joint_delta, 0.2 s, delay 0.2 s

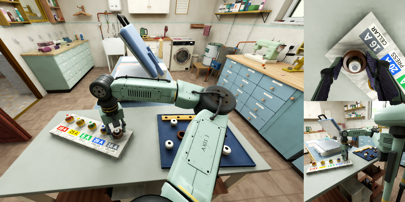R joints 40 106 -76 122 111 -93 56, 575 161 70, 0 0 -100, -48 88 0, 49. Torso joints 579. Base. Camera 243 -1 502, 80 -1 -60, -1 -100 0

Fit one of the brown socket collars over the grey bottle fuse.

R500496495503494503501510 B500500500
